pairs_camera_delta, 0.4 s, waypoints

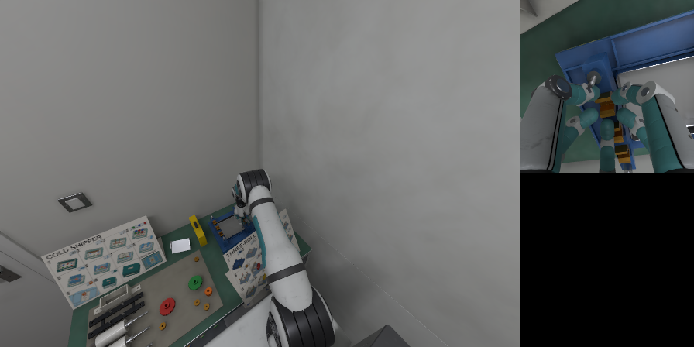R -99 298 1114, 7 78 62, -81 -32 50, 33, tips 0 -28 145, 21 -6 144, 11 17 144, -15 21 146, -19 -6 144. Base. Camera 1033, 0 -80 -60

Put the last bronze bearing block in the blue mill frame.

position x=-1 y=-18 z=-14 rotation rx=+0.1 ry=+0.1 rz=+0.1 grip=+2 thumb thumb_x=+0 thumb_y=+0 thumb_z=+2 index index_x=+2 index_y=-1 index_z=+1 middle middle_x=+2 middle_y=+2 middle_z=+1 ring ring_x=-1 ring_y=+1 ring_z=+0 little little_x=-3 little_y=-1 little_z=+1 | base forward=+0 left=+0 turn_left=+0.0
